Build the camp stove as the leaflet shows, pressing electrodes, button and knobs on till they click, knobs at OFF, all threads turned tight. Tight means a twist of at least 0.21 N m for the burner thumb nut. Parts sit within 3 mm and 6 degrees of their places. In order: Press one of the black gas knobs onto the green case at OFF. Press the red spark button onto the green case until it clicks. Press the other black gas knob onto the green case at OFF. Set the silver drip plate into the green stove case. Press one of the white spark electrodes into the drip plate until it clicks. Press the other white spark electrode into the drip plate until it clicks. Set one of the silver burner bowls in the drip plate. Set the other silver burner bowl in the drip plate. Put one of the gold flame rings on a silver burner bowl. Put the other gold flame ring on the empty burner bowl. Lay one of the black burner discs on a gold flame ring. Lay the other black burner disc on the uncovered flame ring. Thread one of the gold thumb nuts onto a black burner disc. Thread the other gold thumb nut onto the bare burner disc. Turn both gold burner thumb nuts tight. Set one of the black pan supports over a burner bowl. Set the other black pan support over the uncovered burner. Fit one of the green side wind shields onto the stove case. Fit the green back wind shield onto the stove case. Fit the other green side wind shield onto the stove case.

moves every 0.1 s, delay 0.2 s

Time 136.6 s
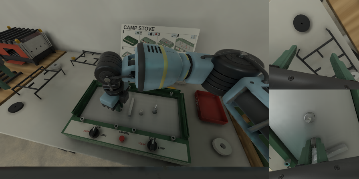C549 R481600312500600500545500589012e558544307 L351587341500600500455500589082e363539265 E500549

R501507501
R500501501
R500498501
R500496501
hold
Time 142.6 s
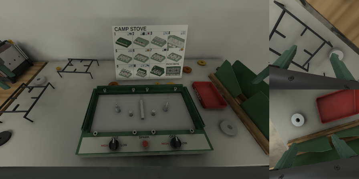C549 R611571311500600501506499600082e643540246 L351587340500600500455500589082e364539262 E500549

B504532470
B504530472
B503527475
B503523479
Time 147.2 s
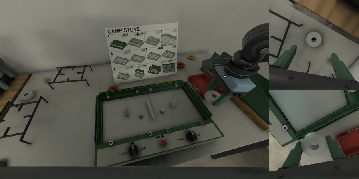C549 R570582314500600500506500600057e632543267 L351587340500600500455500589082e363539264 E500549

R440496503e459494540
R452506502
R472516501
R490517500
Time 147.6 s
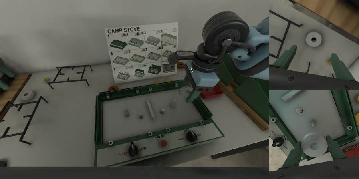C549 R544578315501600500505500600057e616539286 L351587340500600500455500589082e363539264 E500549

R498508500
R500502500
hold
R500500500
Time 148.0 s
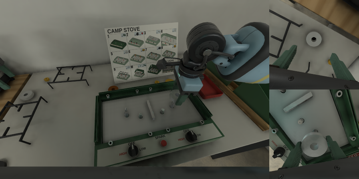C549 R539584315500600500505500600057e610542290 L351586340500600500455500589082e363539264 E500549

R500501501 L500506500
R501503503 L500516499
R501509504 L499529499
R500516502 L498541498500499500500
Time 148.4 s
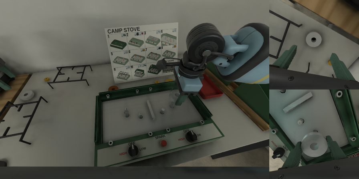C549 R539584315500600500505500600057e610542290 L351588340500600500455500589082e363540264 E500549

R500520501 L499544498
R500521500 L499540499
R500521500 L500530500
R500521500 L500522500
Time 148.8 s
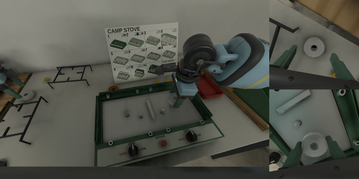C549 R539591316500600500505500600057e611545290 L350605340500600500454500589082e362545263 E500549

R500518500 L500513500
R500515500 L500506500
R500509500
hold
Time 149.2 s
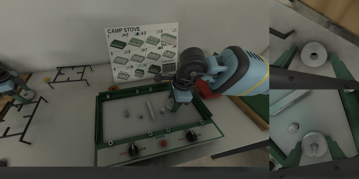C549 R539600316500600500505500600057e611550290 L350614340500600500455500589082e363549264 E500549

hold
R500501500500500500523 L500500500500500500460
L500500500500500500460
L500500500500500500460
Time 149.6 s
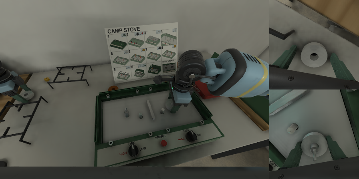C549 R539601316500600500505500600057e611551289 L350614340500600500455500589082e363549264 E500549

hold
hold
L500500500500500500460
L500500500500500500460
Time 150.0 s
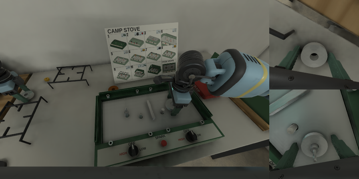C549 R539601316500600500505500600080e611551289 L350614340500600500455500589060e363549264 E500549

L500500500500500500490
R500498500 L501497500500500500490
R500487500 L502486500500500500490
R501473501 L504474499e497488497
R502462507 L513465497e496485495
